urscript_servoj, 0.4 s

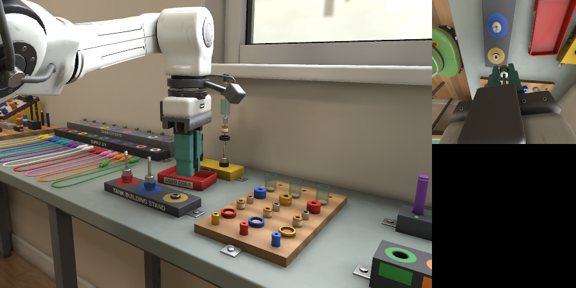R joints -92 39 69 87 -37 -100 -90, 678 323 73, 0 0 -100, 94 35 0, 20. Torso joints 505. Base. Camera 277 -80 246, 74 63 -23, 65 -76 2
servoj([-1.6116, 0.6882, 1.2124, 1.5120, -0.6499, -1.7490, -1.5720])
rq_move(200)
set_torso([0.505])
set_base([0.000, 0.000, 0.0000])

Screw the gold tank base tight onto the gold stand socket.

servoj([-1.6695, 0.6129, 1.1804, 1.5035, -0.5708, -1.7401, -1.7906])
rq_move(226)
